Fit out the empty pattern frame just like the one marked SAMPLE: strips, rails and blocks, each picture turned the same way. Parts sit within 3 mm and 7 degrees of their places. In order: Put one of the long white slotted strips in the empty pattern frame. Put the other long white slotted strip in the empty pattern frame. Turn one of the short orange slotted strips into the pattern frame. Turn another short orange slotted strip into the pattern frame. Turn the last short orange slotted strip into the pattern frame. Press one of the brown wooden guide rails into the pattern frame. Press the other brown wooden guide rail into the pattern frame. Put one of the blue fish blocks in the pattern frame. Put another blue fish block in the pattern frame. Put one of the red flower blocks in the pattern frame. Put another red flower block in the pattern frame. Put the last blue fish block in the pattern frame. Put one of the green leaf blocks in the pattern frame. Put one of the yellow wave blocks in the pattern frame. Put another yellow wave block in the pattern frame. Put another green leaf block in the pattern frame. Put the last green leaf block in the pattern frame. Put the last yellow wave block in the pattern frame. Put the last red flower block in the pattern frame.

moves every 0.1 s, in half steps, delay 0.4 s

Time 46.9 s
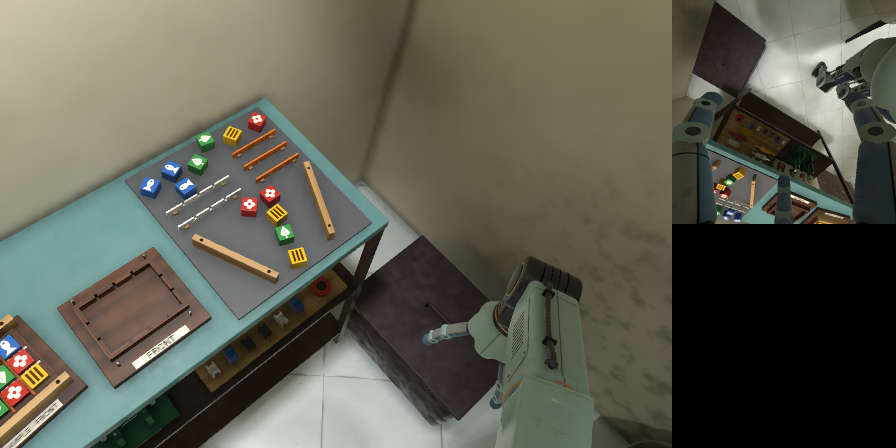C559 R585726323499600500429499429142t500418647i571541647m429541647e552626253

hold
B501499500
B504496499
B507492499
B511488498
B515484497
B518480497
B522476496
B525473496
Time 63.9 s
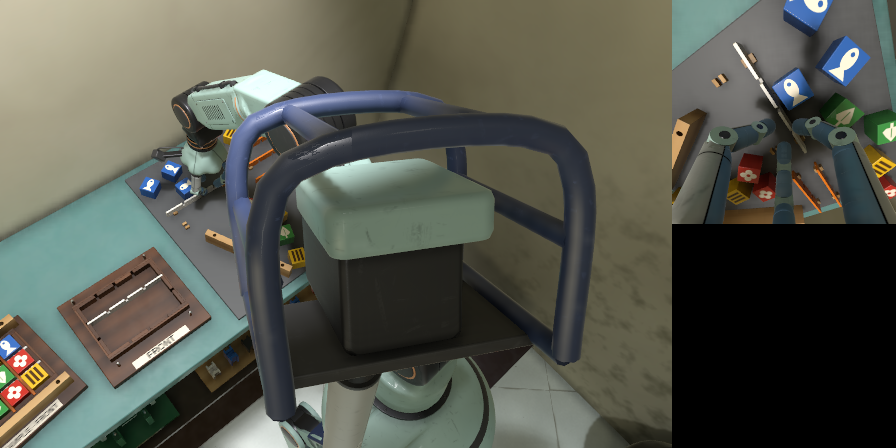C559 R462773431500600500532500595024t500480647i517510647m483510646e509656381

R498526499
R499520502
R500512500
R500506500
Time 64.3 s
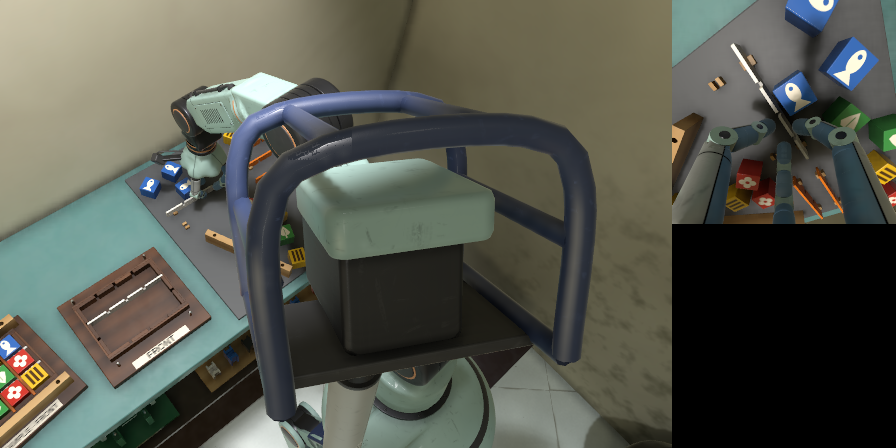C559 R461776430500600500532500595024t500480647i517510647m483510646e507659382

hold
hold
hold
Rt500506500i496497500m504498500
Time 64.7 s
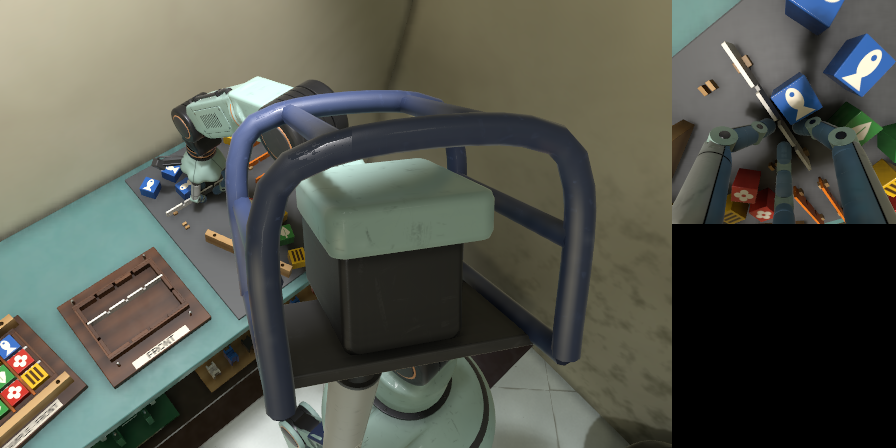C559 R461780430500600500532500595024t500480647i517510647m483510646e506660383

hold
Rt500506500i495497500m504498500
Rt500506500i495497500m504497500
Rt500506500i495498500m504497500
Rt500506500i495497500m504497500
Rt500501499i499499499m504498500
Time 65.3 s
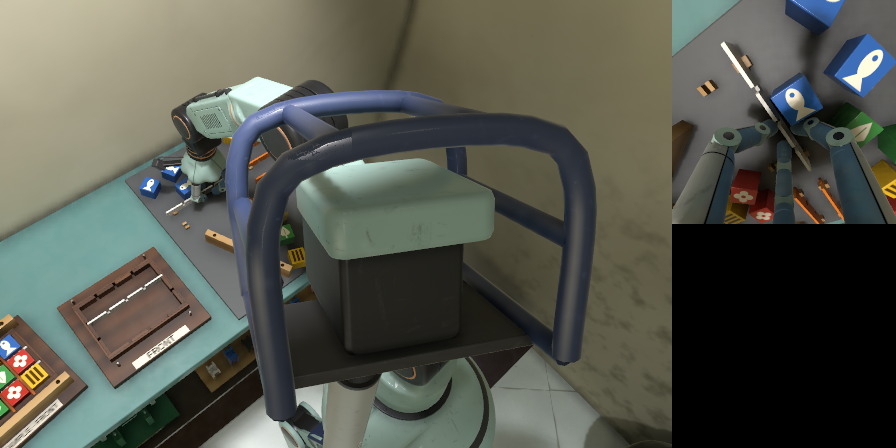C559 R461780430500600500532500595015t500486647i513507647m486508646e506660383

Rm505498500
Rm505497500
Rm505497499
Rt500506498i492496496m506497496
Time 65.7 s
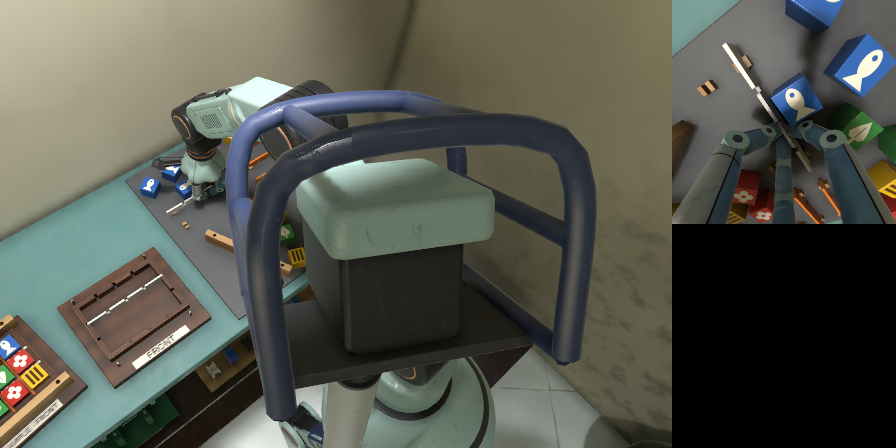C559 R461780430500600501532500595006t500491648i510506648m490506647e506660383

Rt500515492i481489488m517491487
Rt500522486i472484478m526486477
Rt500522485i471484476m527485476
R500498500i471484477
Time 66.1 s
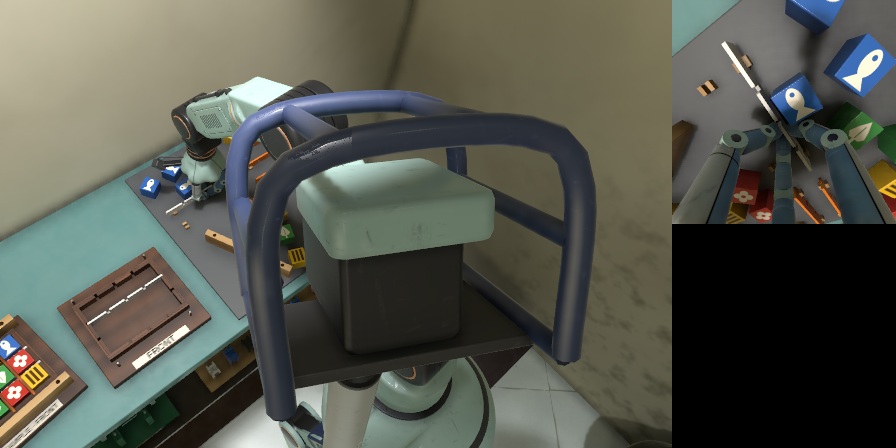C559 R461780430500600500532500595004t500491646i511506647m493503647e506660383

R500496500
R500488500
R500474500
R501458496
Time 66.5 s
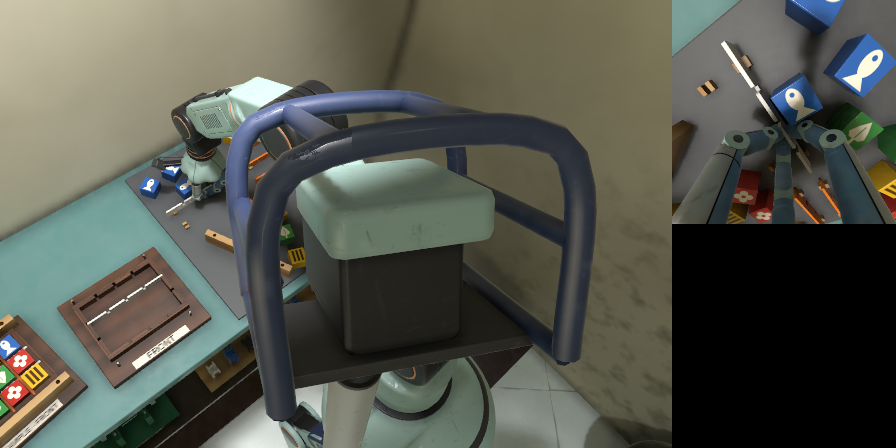C559 R461780430500600500532500595000t500493645i509505646m495502645e506660383

R498442489
R491444466
R481462433497500500500
R476482406
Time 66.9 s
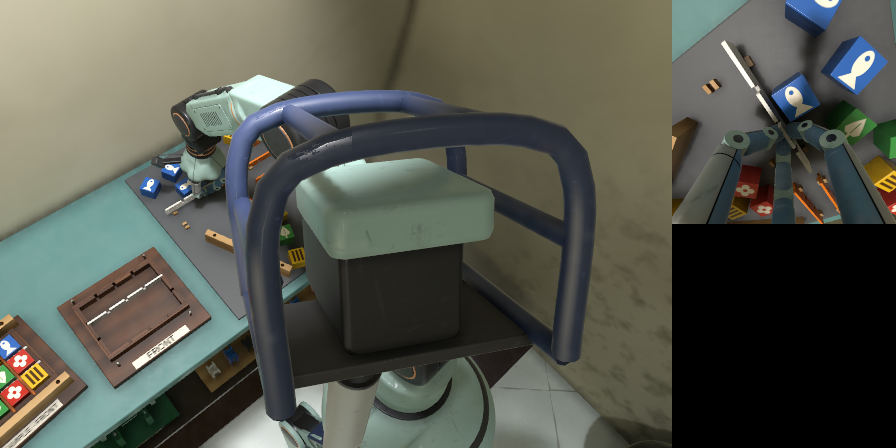C559 R461775430500600501532500595000t500493645i509505646m495502645e508657381

R473494397499500502500
R471498393
R472500391496500502500
R473500394
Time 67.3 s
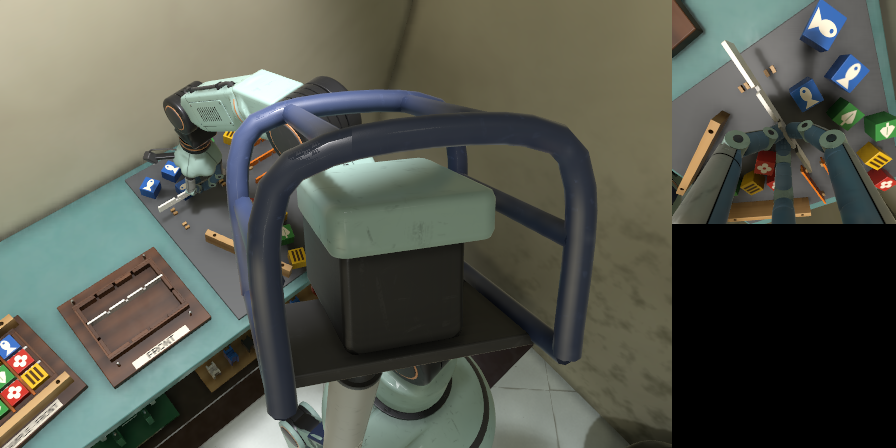C559 R458766420500600500532500595000t500493645i509505646m495502645e509649373

R471500393
R471500390499498502500
R472500391498498503500
R473502397
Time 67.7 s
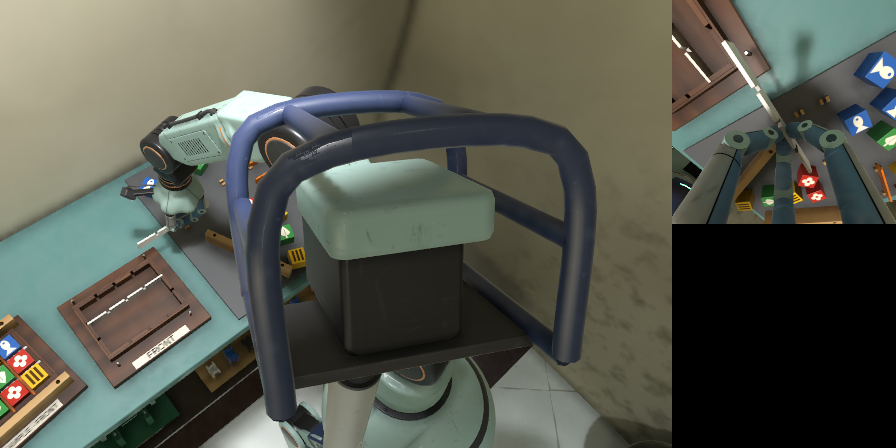C559 R451765394499600499532501595000t500493645i509505646m495502645e508645362

R475508401496500502500
R481518423
R488528450
R493526477
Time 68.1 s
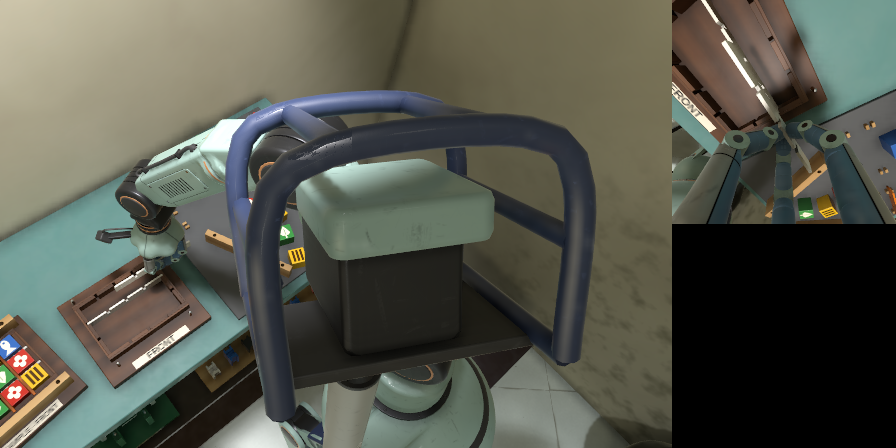C559 R445765373497600499531502595000t500493645i509505646m495502645e505642353

R498514493
hold
hold
R500500500
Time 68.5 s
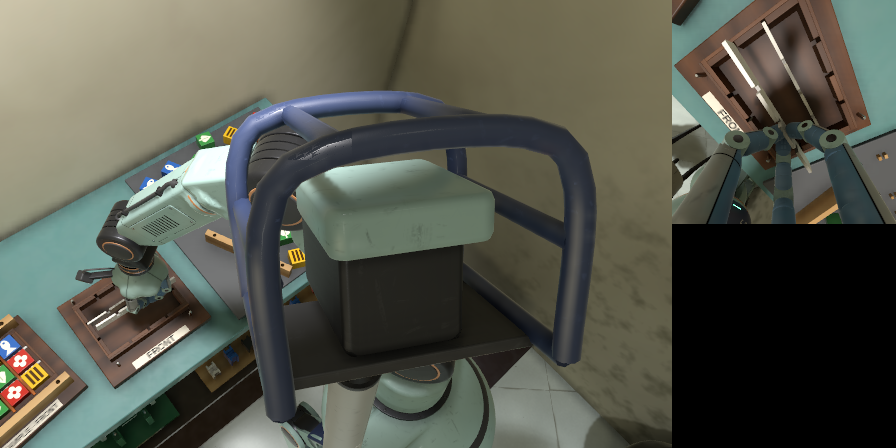C559 R441770358497600498531503595000t500493645i509505646m495502645e501644348

R497502498499498502500
R496506495501496506500
R496508495
R498506496
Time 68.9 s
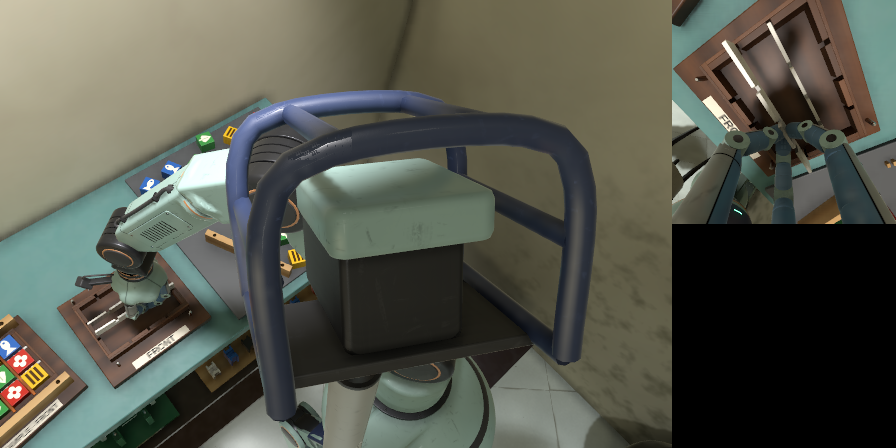C559 R441771358497600497531503595000t500493645i509505646m495502645e501644349

R498506499
R499504502
hold
R504502498
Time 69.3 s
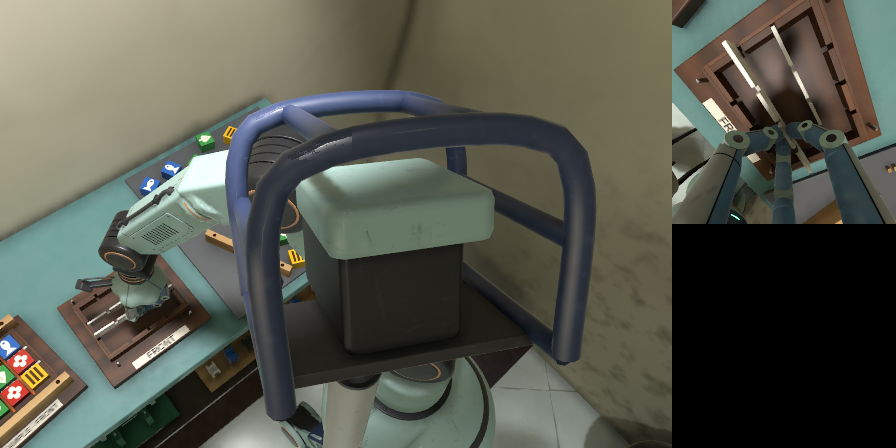C559 R440772357494600498530504595000t500493645i509505646m495502645e500645348

hold
R503502502
R502502504501500498500
R500504503502500497500
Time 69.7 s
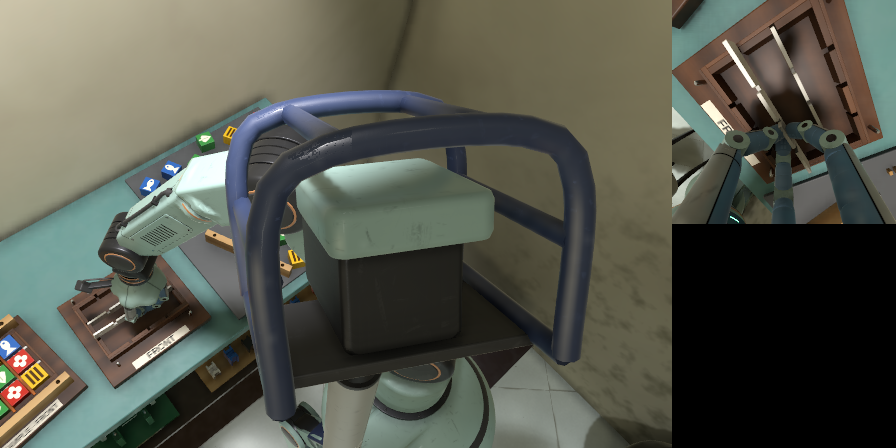C559 R440773357494600498530504595000t500493645i509505646m495502645e500645348

R499504502505500496500
R497502500
R498502499501500498500
R502502497501500498500
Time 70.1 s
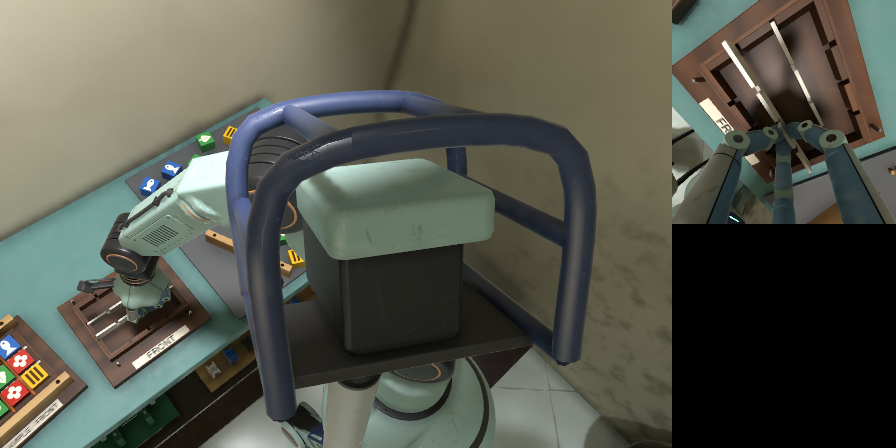C559 R441773357495600498530503595000t500493645i509505646m495502645e499645348

R502502497
R500504500
Rt500518488i474485480m524487480
Rt500516490i477487483m522488483
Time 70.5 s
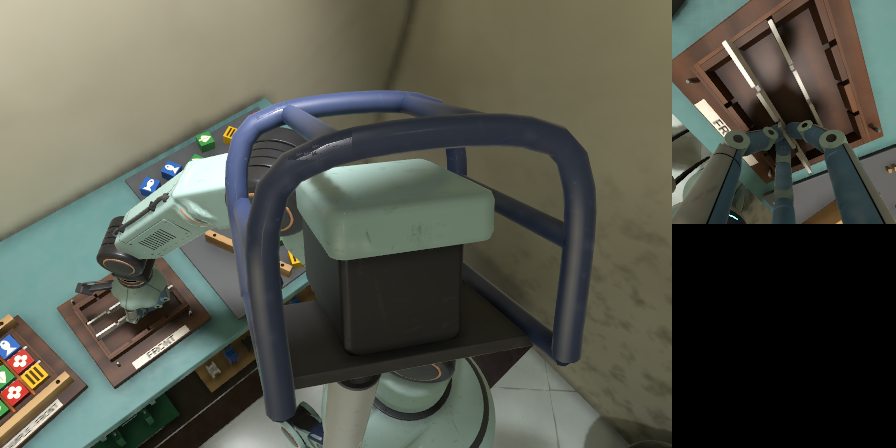C559 R440774357497600500530501595000t500493645i509505646m495502645e499646348

R498500499t500514492i479488486m519490486
hold
hold
R500508500t500508496i489494494m510495494
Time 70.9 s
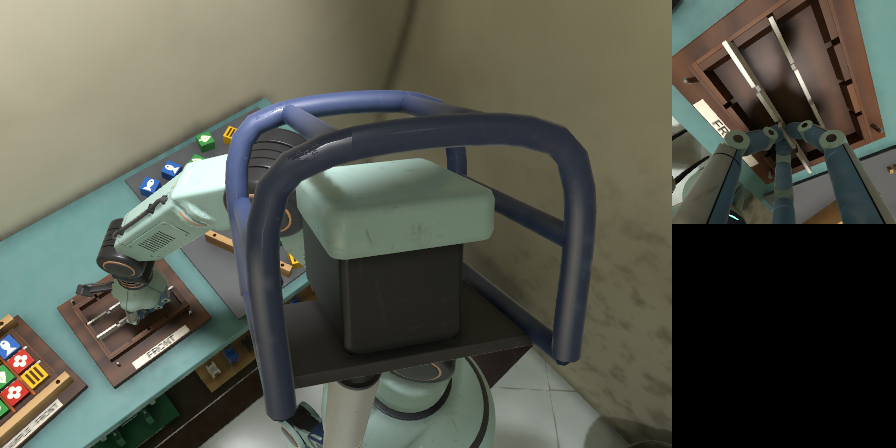C559 R441774357497600501530500596000t500493645i509505646m495502645e498646348

R500516500t500500499i499500500m501500500
R500516500t500498500i502501500m498501500
R500508500t500496499i503502499m497502499
Rt500491500i507504499m491505500
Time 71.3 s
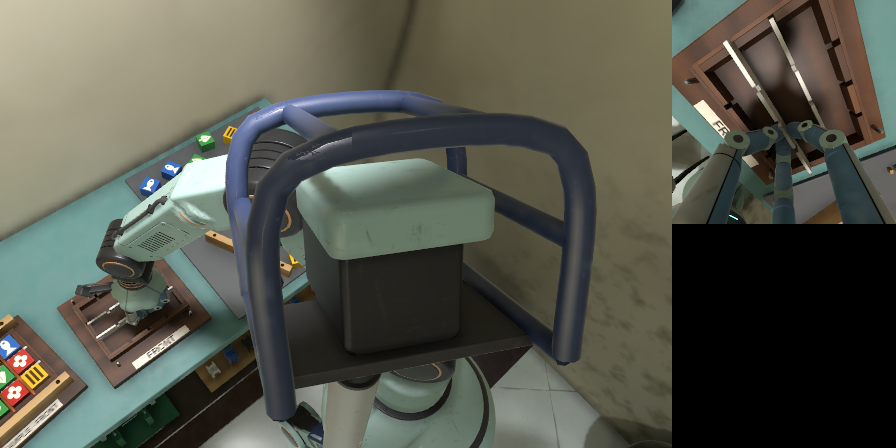C559 R440775357497600501530500596000t500493645i510505646m494502646e498647348

Rt500491501i508505500m491506501
Rt500493501i504502500
R500494500
R500476500i499499500
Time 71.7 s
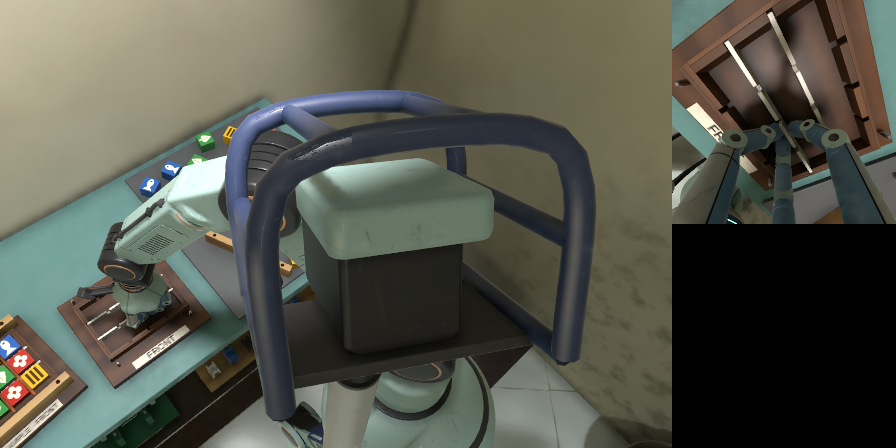C559 R440777357497600501530500596007t500489645i513507646m492504645e497648348

R504460505501498498500m499501500
R517454528501492498500
R532454554500484500500
R545470579500476500500
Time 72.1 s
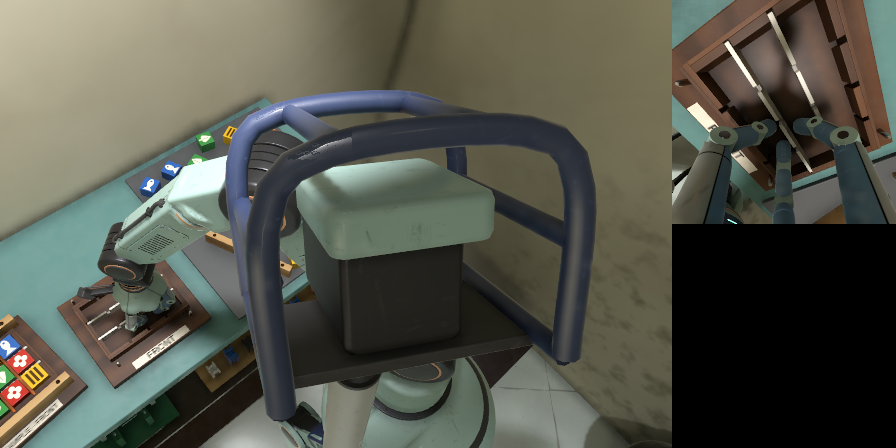C559 R440775357497600501530500596023t500481646i518510646m483509647e498647348

R554490594501472498500
R559500600500470497500
R561500602501470498500
R563500603502468497500
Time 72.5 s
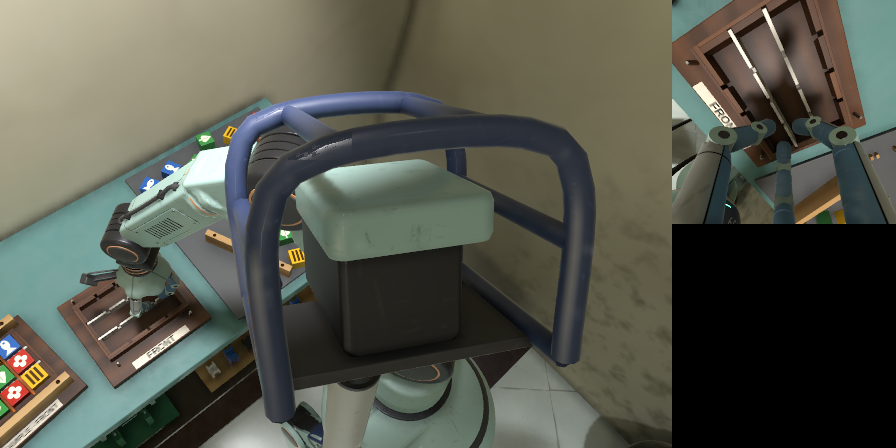C559 R447766368497600501518500598023t500481646i517510646m483510647e506641351

R561500602502468497500
R560500603501468498500
R559502600501470498500
R561502602501468498500
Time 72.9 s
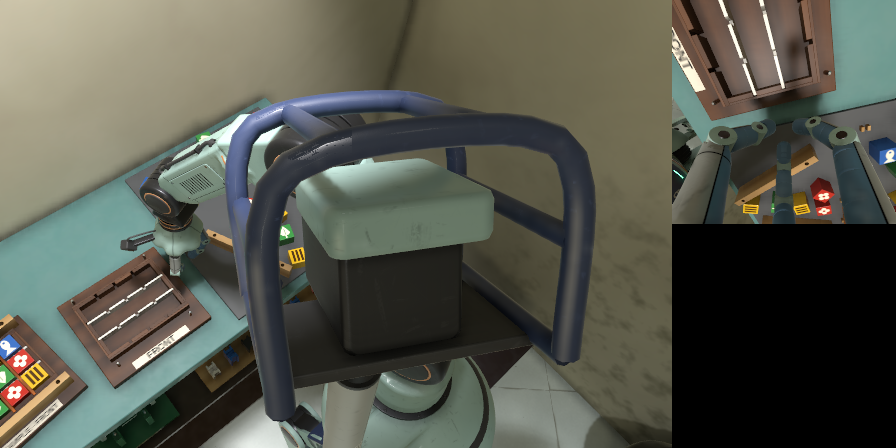C559 R459766387498600500499500600024t500481646i517510646m483510647e513640360

R561500602502468497500
R560498603502468497500
R561500602501468498500
R559502600501470498500
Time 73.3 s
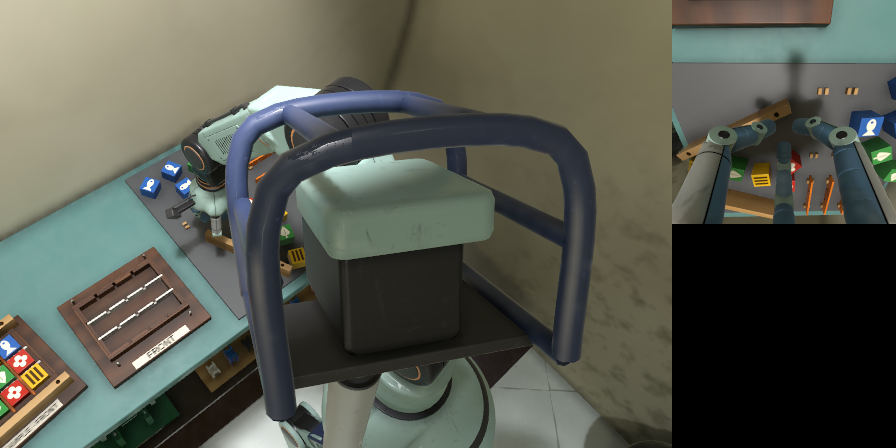C559 R472766409498600500475500597024t500481646i517510646m483510647e518641369

R561502602501470498500
R557508594501472498500
R550516583502474497500
R533528555504482498500
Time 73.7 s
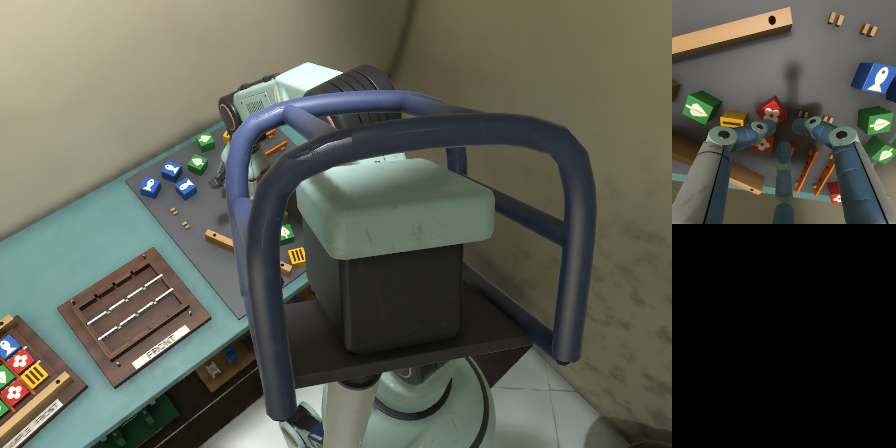C559 R488766433499600499450500587024t500481646i517510646m483510647e523646380

R517534528503490500500
R506522509
R500508503
hold
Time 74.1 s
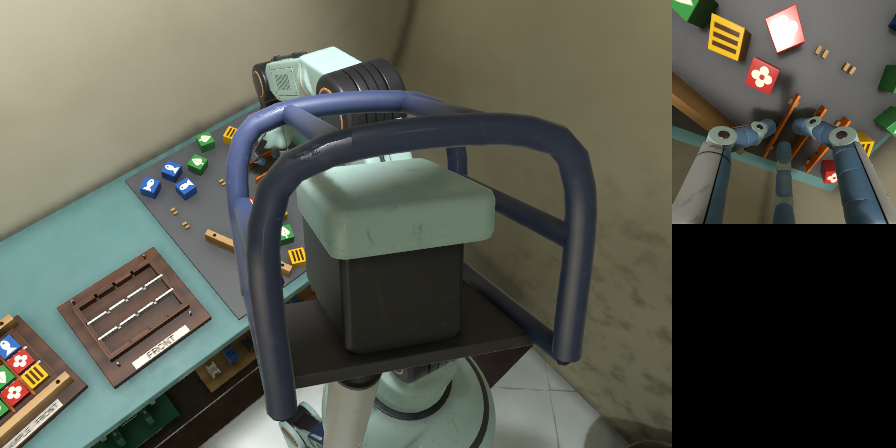C559 R498769450500600499436500577024t500481646i517510646m483510647e527652389

hold
hold
hold
R498510499
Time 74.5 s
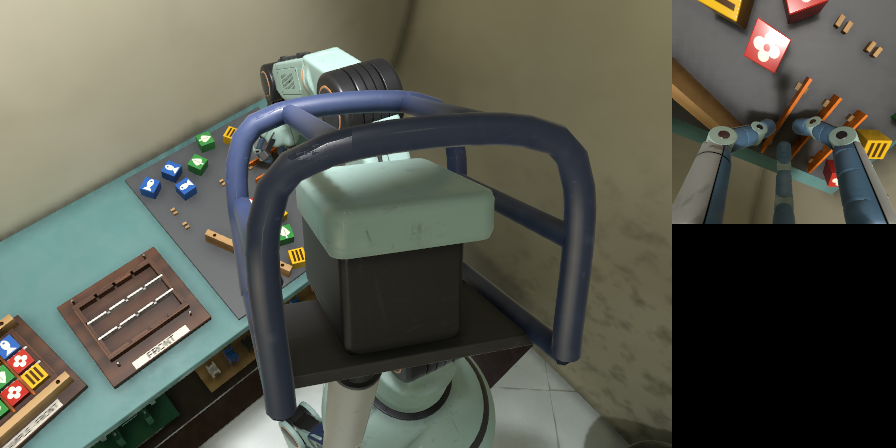C559 R499773452500600500434500575024t500481646i517510646m483510647e526654391

R498520496
R498526496
R498526499500502500500
R500520500
R500512500500500500500
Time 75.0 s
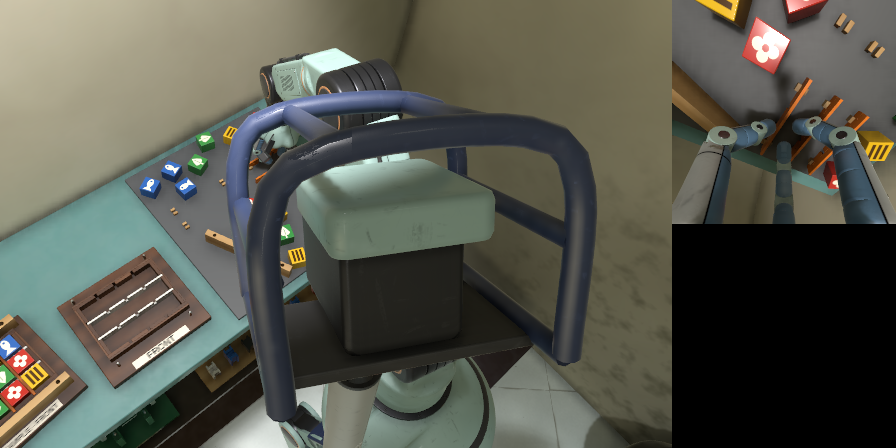C559 R499775451500600500434500575024t500481646i517510646m483510647e526655392

hold
hold
hold
Rt500504500i496498500m504498500
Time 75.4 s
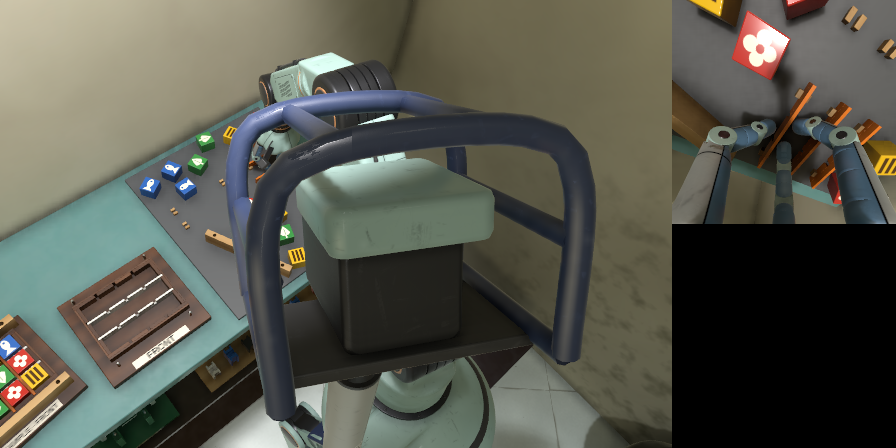C559 R499779451500600500434500575024t500481646i517510646m483510647e525657393

hold
Rt500504500m504497500
Rt500504500i496498500m505497500
Rt500504500i496498500
Rt500504501m505497500
Rt500504500i496498500m505497499
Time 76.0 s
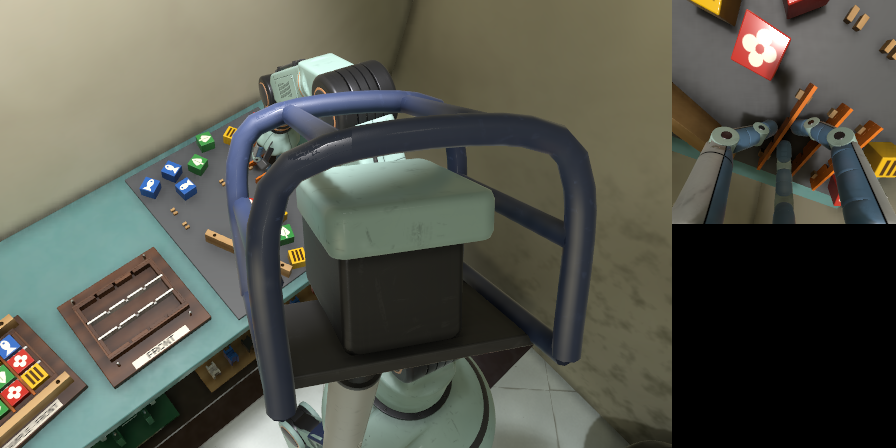C559 R499779451500600500434500575016t500485646i514508646m486508647e525657393

Rt500499500i496498500m501499499
Ri496497500
Ri495497500
Ri495497500
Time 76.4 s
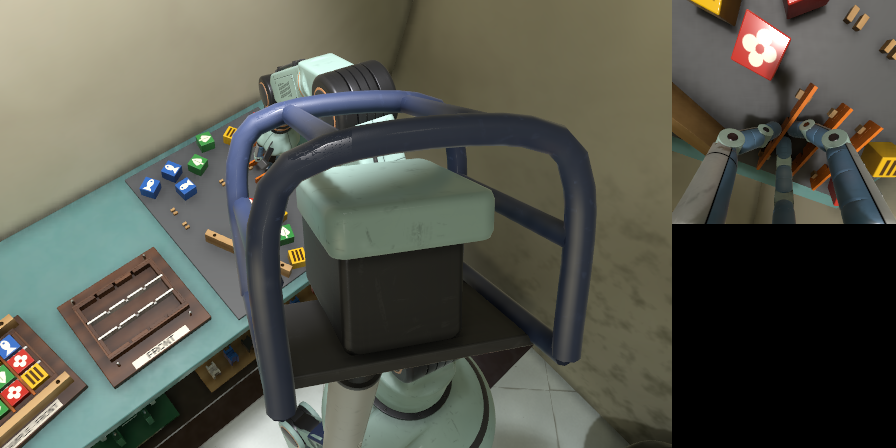C559 R499779451500600500434500575008t500488647i511506647m490506647e525657393

Rt500510496i490493493m510494494
Rt500518490i480488483m521488485
Rt500524484i473484474m528484477
Rt500523485i474484476
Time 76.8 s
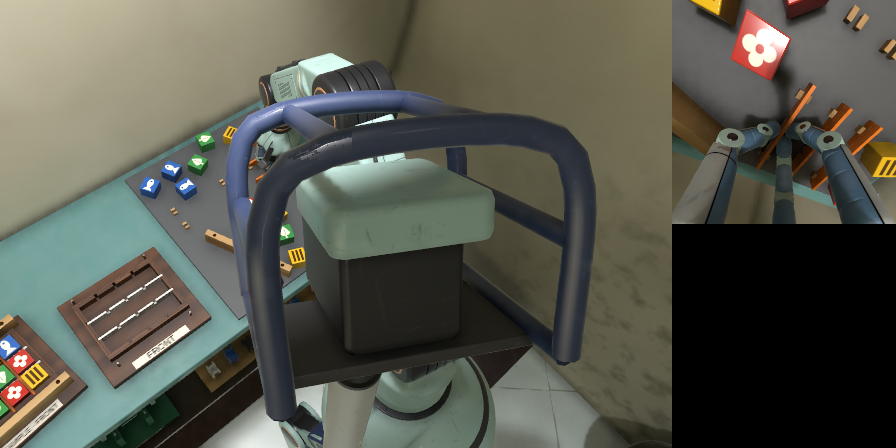C559 R499779451500600500434500575006t500486647i507505648m491505646e525657393

R500496500t500522486m525485479
R500486500m525485479
R500474500
R498458496500502500500
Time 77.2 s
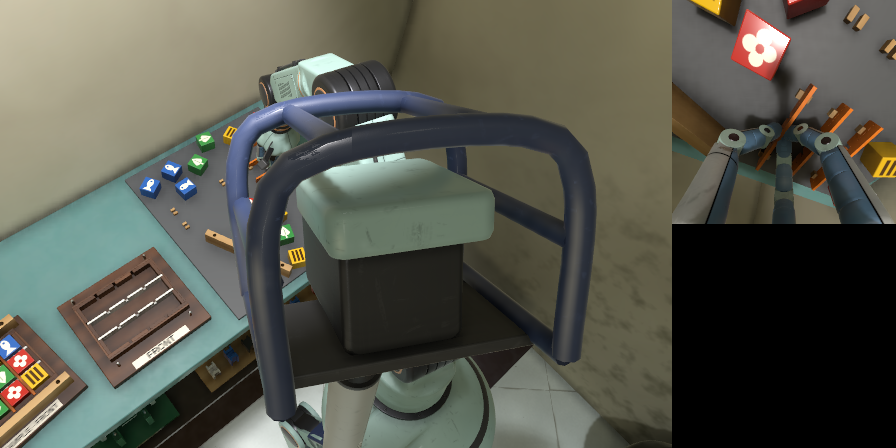C559 R499779451500600500434500575000t500490645i504504645m494504644e525657393

R493440490500506500500
R480442467500516500500
R460462437500532500500
R446484416499542502500
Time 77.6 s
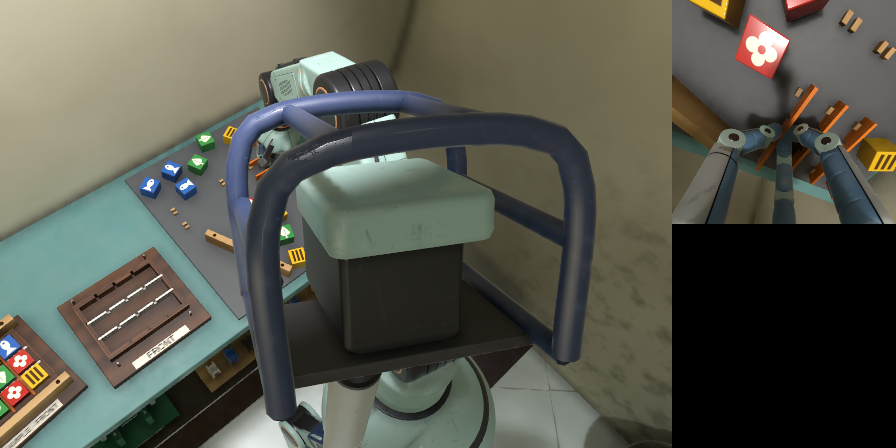C559 R499775451500600500434500575000t500490645i504504645m494504644e526654391

R437494407500548503500
R435498403500550503500
R437500404500550503500
R438500403499550504500
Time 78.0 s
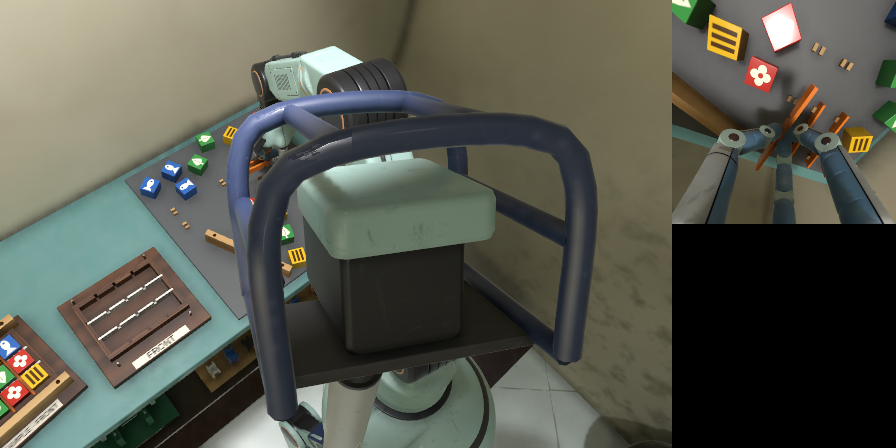C559 R491765439500600501452499588000t500490645i504504645m494504644e525646382

R440500404498550503500
R437500402498552503500
R435500403499552504500
R435500403499550504500
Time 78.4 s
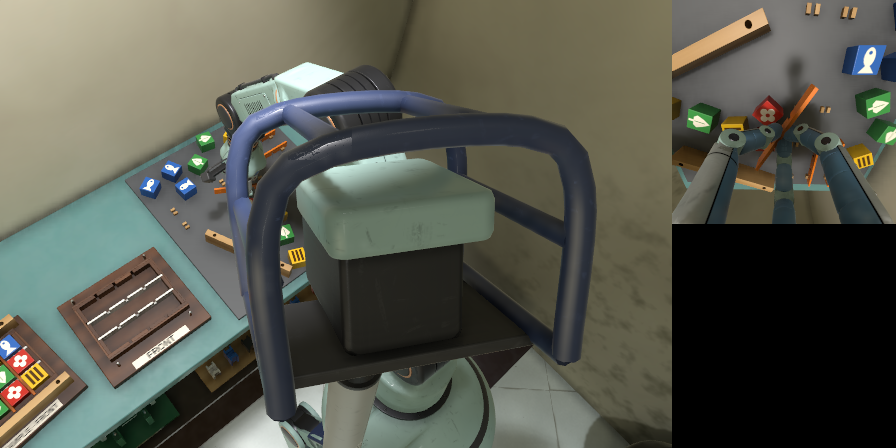C559 R478765421499600502483498599000t500490645i504504645m494504644e520642371

R438500403498550503500
R437500402498550503500
R440500404499550504500
R440504407499550504500
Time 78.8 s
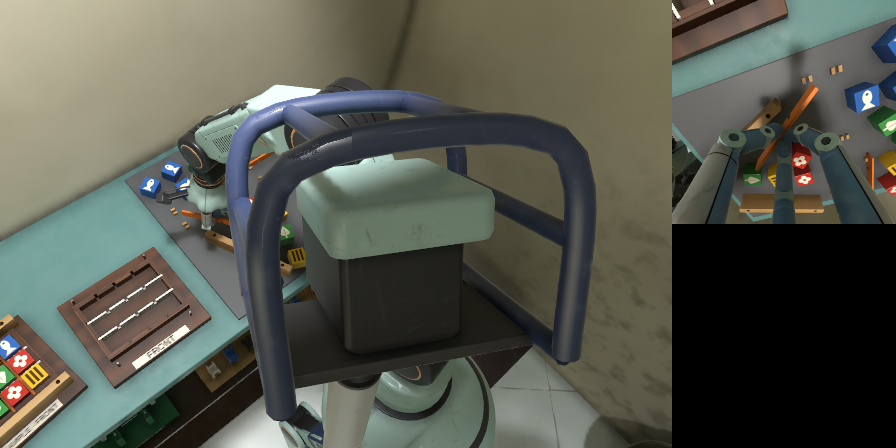C559 R463765398498600503526497597000t500490645i504504645m494504644e514640362

R442508411498546503500
R453518429498536503500
R469530454498524503500
R487528478499512502500
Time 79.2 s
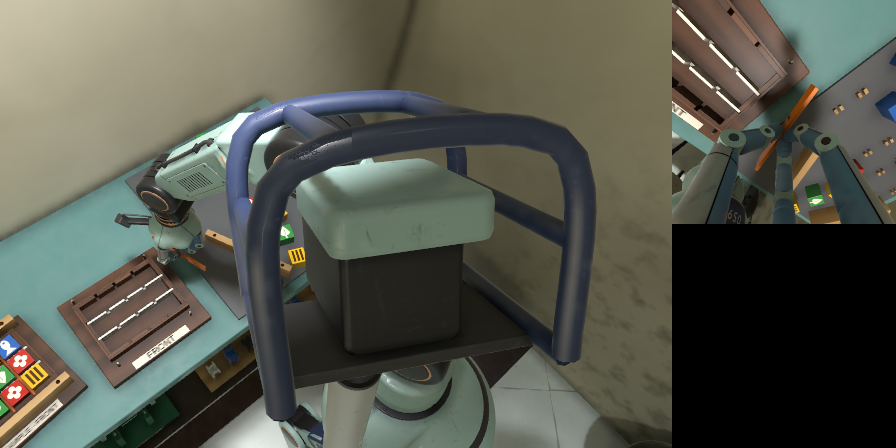C559 R450765379497600504556498583000t500490645i504504645m494504644e508641354

R498512493499504502500
R500502500
hold
R500500500
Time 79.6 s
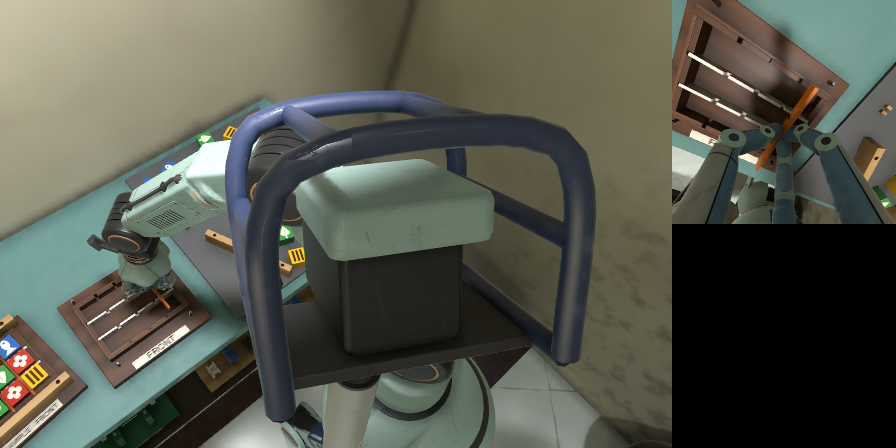C559 R442770366497600504574499567000t500490645i504504645m494504644e501644350

R497502500
R493504502497496500500
R495506504497494500500
R498506503
